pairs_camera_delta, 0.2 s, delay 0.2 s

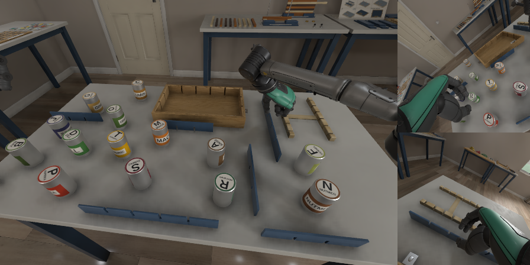R 254 -74 594, 5 53 85, 99 6 -10, 18, tips 15 30 124, 23 63 125, 6 63 126, -10 40 66, -22 39 59. L -336 -71 279, 2 72 70, -12 69 -71, 17, tips 15 -31 124, 23 -63 125, 6 -63 125, -10 -41 66, -21 -39 59. Base. Head 7 34. Camera 1256, -2 -72 -70

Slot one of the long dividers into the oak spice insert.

R: position x=+1 y=+17 z=+14 rotation rx=+0.0 ry=+0.0 rz=+0.7 grip=-1 thumb thumb_x=+0 thumb_y=+0 thumb_z=+0 index index_x=+1 index_y=+0 index_z=+0 middle middle_x=+0 middle_y=+0 middle_z=+0 ring ring_x=+0 ring_y=+0 ring_z=+0 little little_x=+0 little_y=+0 little_z=+0 | L: position x=+0 y=+0 z=+0 grip=+1 thumb thumb_x=+0 thumb_y=+0 thumb_z=+0 index index_x=+1 index_y=+0 index_z=+0 ring ring_x=+0 ring_y=+0 ring_z=+0 little little_x=+0 little_y=+0 little_z=+0 | base forward=+0 left=+0 turn_left=+0.0
